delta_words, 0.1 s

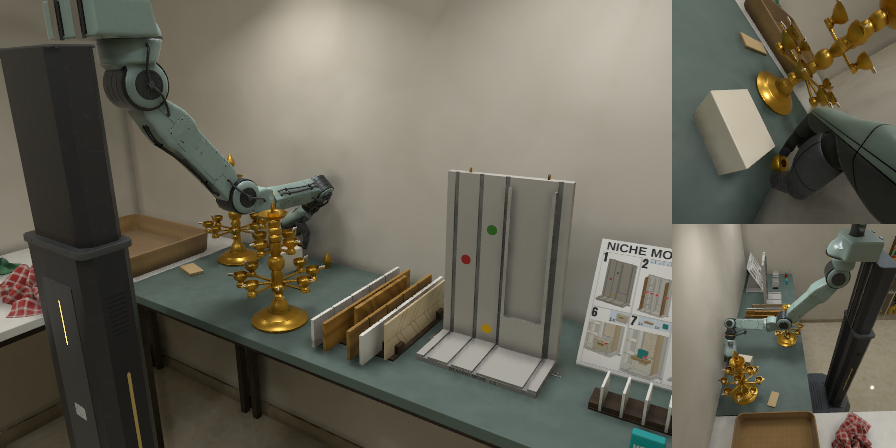R -153 621 1818, 12 96 24, -89 0 45, 13, tips 20 34 148, 21 79 150, 8 52 78, -14 50 70. Base. Camera 1484, -1 29 96, 100 3 0

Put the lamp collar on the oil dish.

R left 1 up 33 near 3 tipaway 2 cw 3 tipright 1 close 13t501510498i501490498m500501498r500501499 B500500500
